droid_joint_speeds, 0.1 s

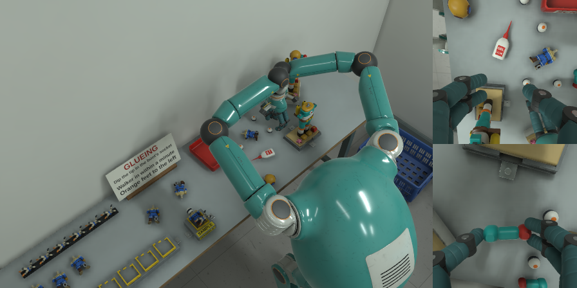R joints 132 61 -101 92 -72 77 120, 560 -162 61, -1 -1 -100, -42 91 -1, 50, tips 0 -34 146, 12 32 147, -12 35 147. L joints 135 38 -72 93 -72 97 96, 449 -42 180, 0 0 -100, 99 16 0, 44, tips 0 31 146, 12 -30 147, -12 -30 147. Torso joints 339. Base. Camera -365 696 1475, 52 -31 -80, -54 -84 -3

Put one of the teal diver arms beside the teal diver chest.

[0.03, 0.02, 0.01, 0.00, 0.02, 0.03, 0.00, 0.72, 0.000, 0.000, 0.000, 0.000, 0.000, 0.000, 0.000, 0.000, 0.000, 0.00, 0.00, 0.00, 0.00, 0.00, 0.00, 0.00, 0.65, 0.000, 0.000, 0.000, 0.000, 0.000, 0.000, 0.000, 0.000, 0.000, 0.000, 0.000, 0.000, 0.00]
